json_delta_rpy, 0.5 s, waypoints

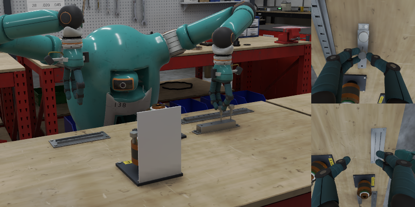R 436 -302 1026, 1 -1 -100, -100 0 -1, 61, tips 0 -40 146, 12 38 147, -12 38 147. L 495 190 943, 0 0 -100, 100 -1 0, 12, tips 0 15 145, 12 -15 146, -12 -13 146. Base. Camera 1627 -632 1320, -86 43 -26, 45 89 -2

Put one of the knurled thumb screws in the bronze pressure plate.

{"right": {"position": {"x": 0.1, "y": 0.3, "z": -0.1}, "rotation": {"roll": -0.1, "pitch": 0.0, "yaw": 0.0}, "grip": 0.49, "thumb": {"thumb_x": 0.0, "thumb_y": -0.5, "thumb_z": 0.0}, "index": {"index_x": 0.0, "index_y": 0.4, "index_z": 0.0}, "middle": {"middle_x": 0.0, "middle_y": 1.2, "middle_z": 0.0}}, "left": {"position": {"x": -2.0, "y": -9.6, "z": 52.9}, "rotation": {"roll": 0.0, "pitch": 0.0, "yaw": 3.0}, "grip": 0.00, "thumb": {"thumb_x": 0.0, "thumb_y": -5.3, "thumb_z": -2.1}, "index": {"index_x": 0.0, "index_y": 6.0, "index_z": -2.0}, "middle": {"middle_x": 0.0, "middle_y": 4.2, "middle_z": -1.0}}, "base": {"forward": 0.0, "left": -0.1, "turn_left": 0.0}}
